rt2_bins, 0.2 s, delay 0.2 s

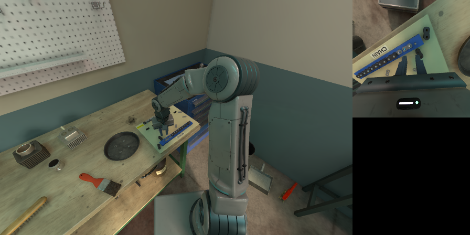R 477 161 63, 0 0 -100, -19 98 0, 21. Base. Camera 5 141 643, 71 -8 -70, -11 -99 0

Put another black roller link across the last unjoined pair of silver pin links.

0 127 133 127 128 128 158 205 128 128 128
